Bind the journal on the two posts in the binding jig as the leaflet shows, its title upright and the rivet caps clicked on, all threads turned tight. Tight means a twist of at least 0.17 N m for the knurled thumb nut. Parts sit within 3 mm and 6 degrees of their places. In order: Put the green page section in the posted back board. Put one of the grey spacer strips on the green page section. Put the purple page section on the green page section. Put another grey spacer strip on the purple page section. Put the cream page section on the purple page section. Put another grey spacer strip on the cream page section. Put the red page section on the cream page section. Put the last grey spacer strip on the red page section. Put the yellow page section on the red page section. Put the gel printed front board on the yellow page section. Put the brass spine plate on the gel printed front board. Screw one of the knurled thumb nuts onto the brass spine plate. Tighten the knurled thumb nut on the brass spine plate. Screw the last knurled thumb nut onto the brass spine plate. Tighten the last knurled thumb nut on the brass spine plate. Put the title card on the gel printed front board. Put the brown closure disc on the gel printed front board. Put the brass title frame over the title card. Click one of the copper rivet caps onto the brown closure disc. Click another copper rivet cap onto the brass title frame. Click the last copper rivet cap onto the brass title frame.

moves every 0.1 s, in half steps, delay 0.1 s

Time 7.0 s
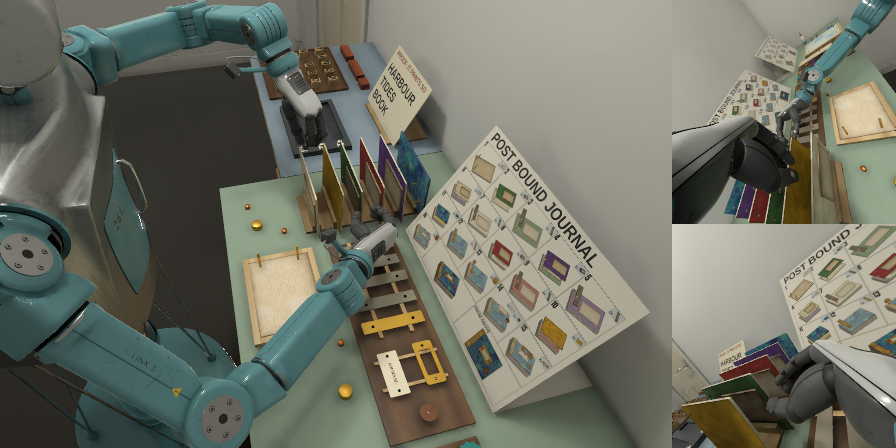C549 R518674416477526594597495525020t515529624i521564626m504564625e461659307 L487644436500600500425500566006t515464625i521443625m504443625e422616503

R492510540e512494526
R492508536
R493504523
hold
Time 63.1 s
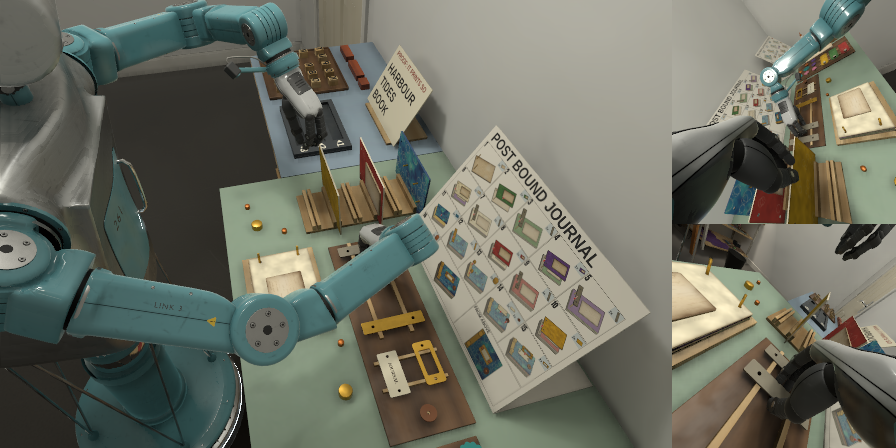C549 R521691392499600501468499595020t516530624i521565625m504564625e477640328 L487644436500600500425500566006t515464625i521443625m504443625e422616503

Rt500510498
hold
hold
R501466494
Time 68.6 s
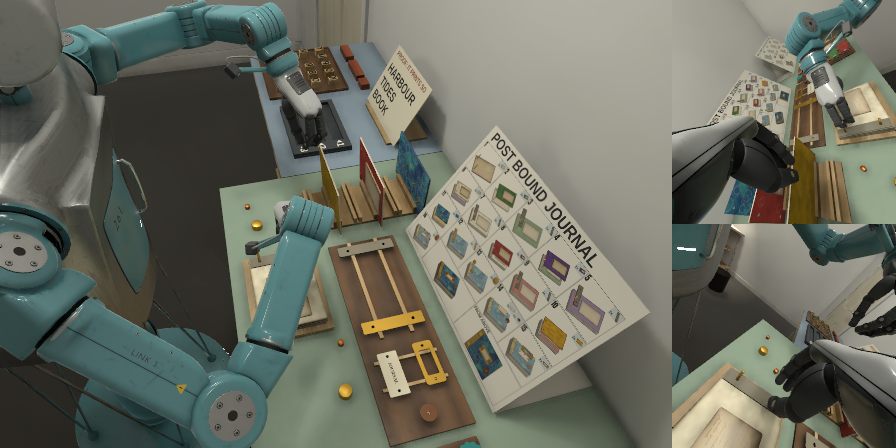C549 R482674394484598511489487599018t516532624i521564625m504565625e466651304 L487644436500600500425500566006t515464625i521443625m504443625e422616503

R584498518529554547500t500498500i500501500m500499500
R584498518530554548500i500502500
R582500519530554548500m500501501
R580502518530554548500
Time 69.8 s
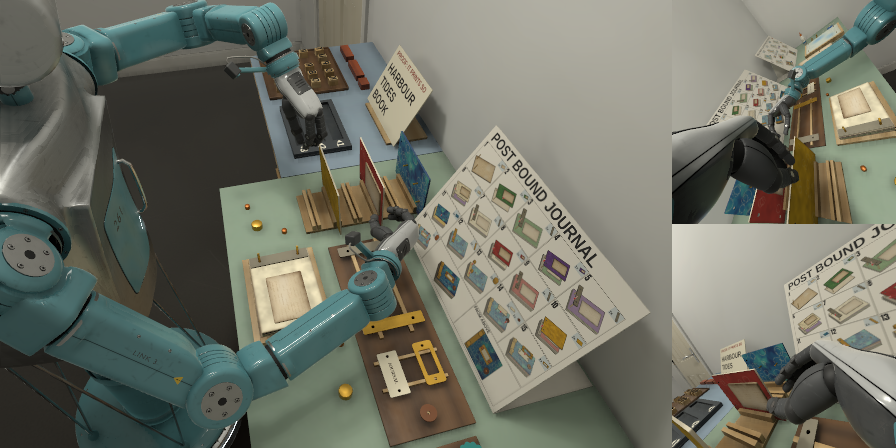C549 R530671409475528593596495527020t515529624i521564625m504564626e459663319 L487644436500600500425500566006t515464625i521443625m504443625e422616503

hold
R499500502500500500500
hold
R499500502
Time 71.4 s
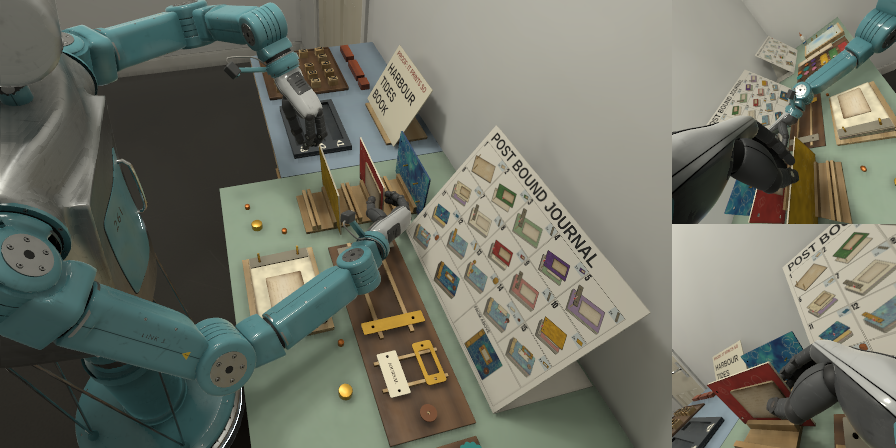C549 R527675425478526594597496524020t515530624i521564625m504564626e458664329 L487644436500600500425500566006t515464625i521443625m504443625e422616503

hold
Rt500504500i500496500m500494499
Rt500504500i500496500m500494499
Ri500496500m500495500
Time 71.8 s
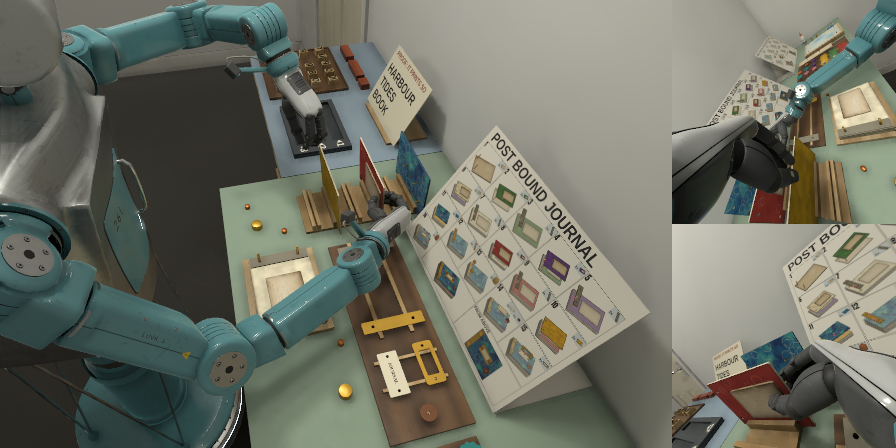C549 R527675425478526594597496524008t515535624i521559625m504557625e458664329 L487644436500600500425500566006t515464625i521443625m504443625e422616503

Rt500504500i500496500m500496500
Rt500499500i500496500m500501500
Ri500496500
Ri500495500
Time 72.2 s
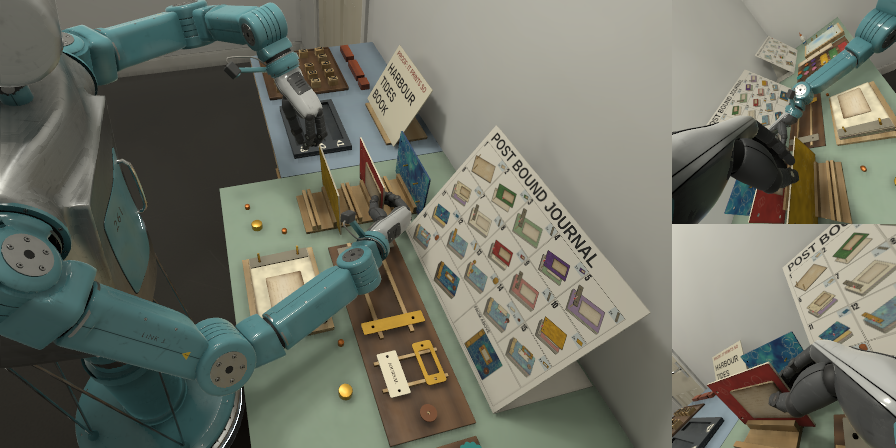C549 R527675425478526594597496524005t515535624i521554625m504556625e458664329 L487644436500600500425500566006t515464625i521443625m504443625e422616503

Rt500502500i500499500m500499500
Rt501517495i499492496m501494498
Rt503531487i499484491m501490495
Rt505538479i498477486m501487493
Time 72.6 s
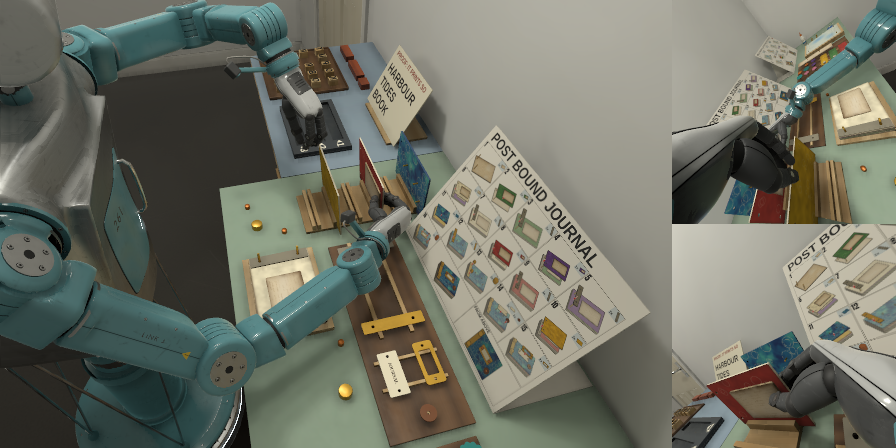C549 R527675425478526594597496524001t516538624i522553625m504554625e458664329 L487644436500600500425500566006t515464625i521443625m504443625e422616503

Rt505536480i497477487
Ri493478488
Ri496477488
hold
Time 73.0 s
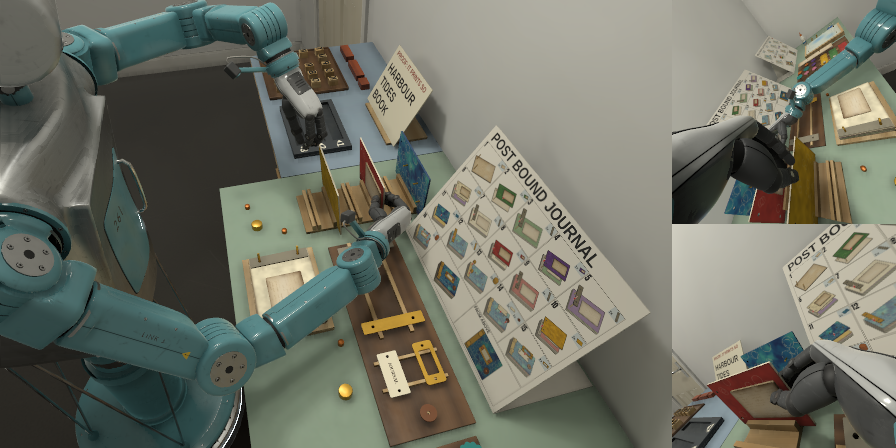C549 R527675425478526594597496524000t515539624i522553625m504554625e458664329 L487644436500600500425500566006t515464625i521443625m504443625e422616503

hold
R500474496
R502448486i497475487
R514444443499498502500
R523458400498498504500
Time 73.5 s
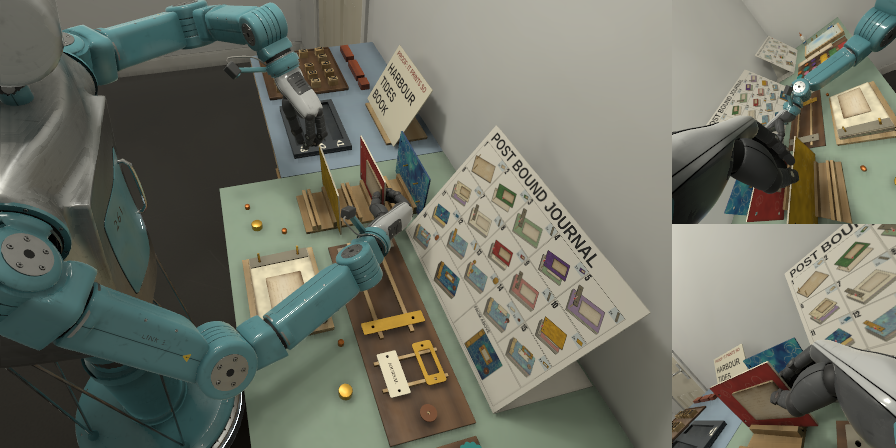C549 R528668423478526594597496524000t515539624i522553625m504554625e460662323 L487644436500600500425500566006t515464625i521443625m504443625e422616503

R531464375498500508500e510480414
R530464372498500514500
R530462372496498518500
R523466378494498522500
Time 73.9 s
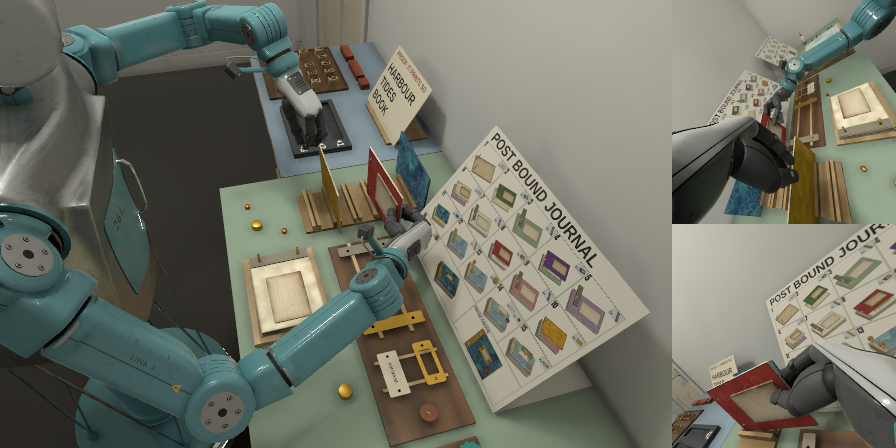C549 R534660397476526593597504524000t515539624i522553625m504554625e462657306 L487644436500600500425500566006t515464625i521443625m504443625e422616503

R496478392490502535500
R465494410485504550500
R436510438480504559500
R422520463479504563500
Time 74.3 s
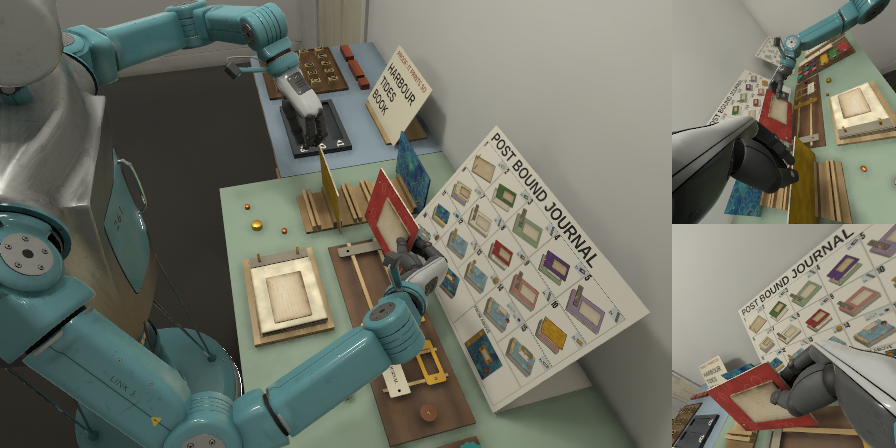C549 R531657375470526592592533521000t515539624i522553625m504554625e460650290 L487644436500600500425500566006t515464625i521443625m504443625e422616503

R416526475478504565500
R416526475478504565500
R415528475478504565500e490472464
R414528476478502565500
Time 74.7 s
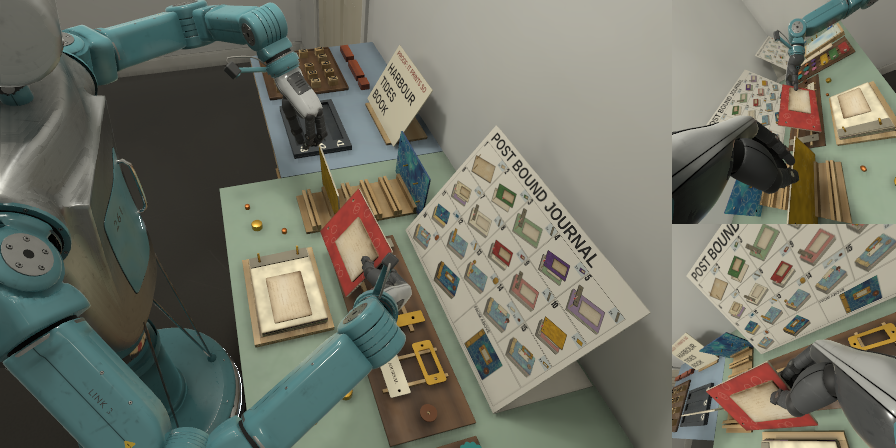C549 R511663368460525588563577507000t515539624i522553625m504554625e457644280 L487644436500600500425500566006t515464625i521443625m504443625e422616503

R414526476478502565500
R414526476478504565500
R414528476478504565500
R420526477480502561500
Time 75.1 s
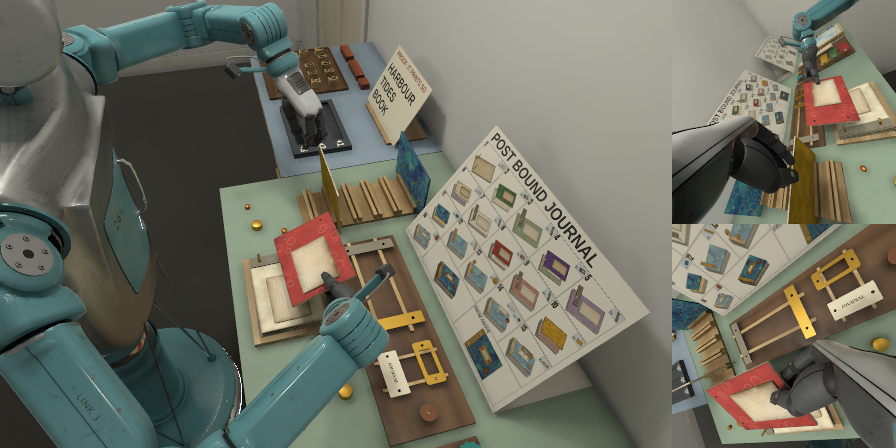C549 R495667364454520587527596493000t515539624i522553625m504554625e455641276 L487644436500600500425500566006t515464625i521443625m504443625e422616503

R449518487487500540500
R479506497
Rt507535481i497475486
R499500502
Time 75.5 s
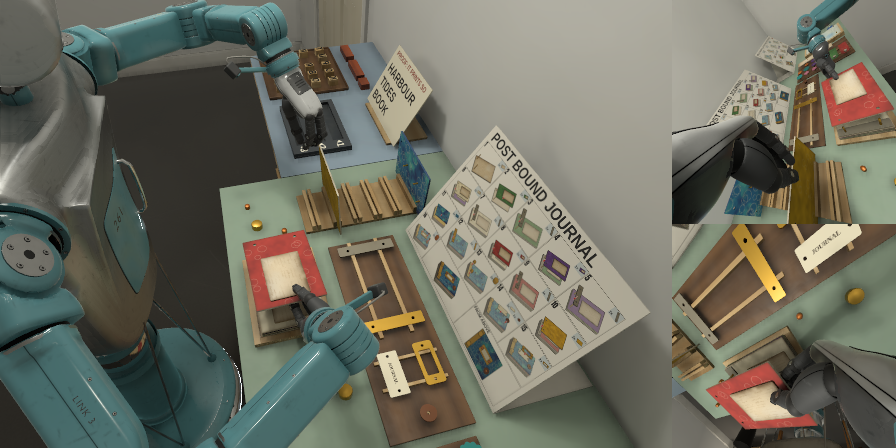C549 R486670361451515586504599485000t515539624i522553625m504554625e454641275 L487644436500600500425500566006t515464625i521443625m504443625e422616503

R499502502498500499500
R498512504495504497500
R496520505491506496500
R496522503493506497500
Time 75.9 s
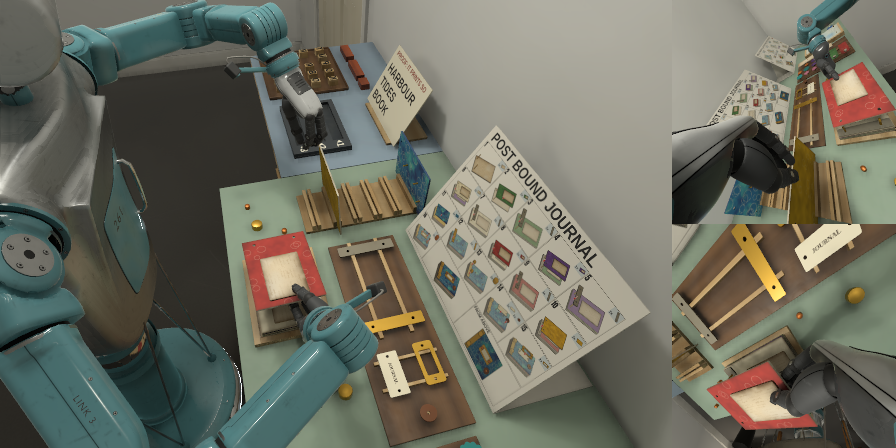C549 R486671361452518586505598482000t516539624i521553625m504554625e454641275 L487644436500600500425500566006t515464625i521443625m504443625e422616503

R499516502495504497500
R499510502
hold
hold
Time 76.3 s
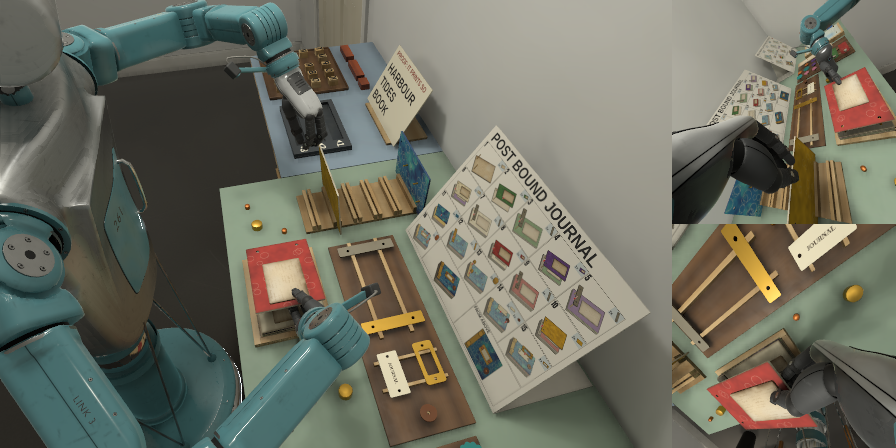C549 R486675362455522586506597478000t516539624i521553625m504554625e453642275 L487644436500600500425500566006t515464625i521443625m504443625e422616503

hold
R501500498501500498500
R500502496504500497500
R499508497
R500512500
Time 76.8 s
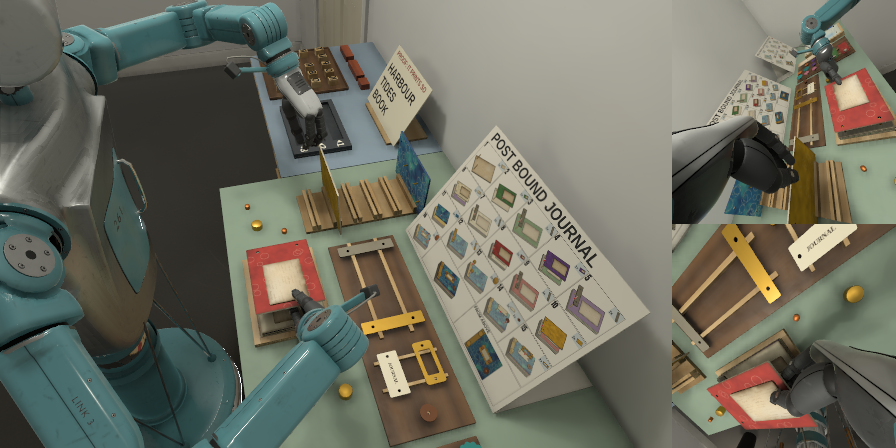C549 R486675361455521587507598480000t516539624i521553625m504554625e452642274 L487644436500600500425500566006t515464625i521443625m504443625e422616503

hold
hold
hold
R500512500496500498500
R500524500492500498500t505527487i498480490m501490495
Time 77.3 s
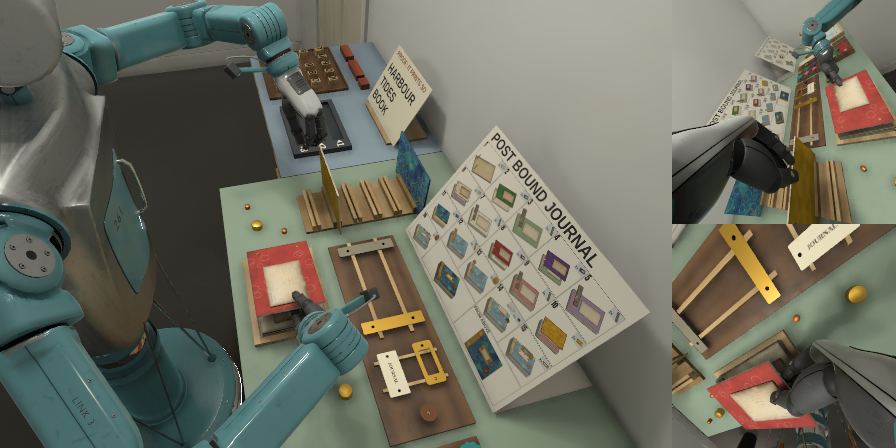C549 R486676361455522587507598480000t516539624i521553625m504554625e452642274 L487644436500600500425500566006t515464625i521443625m504443625e422616503

R500522500488500497500t502510497i499493498m500497499
R501512498486500493500t500499500i500501500m500501500
R501506498485498490500t500499500i500501500m499501500
R501504498484500492500t500498499i500502499m500502499
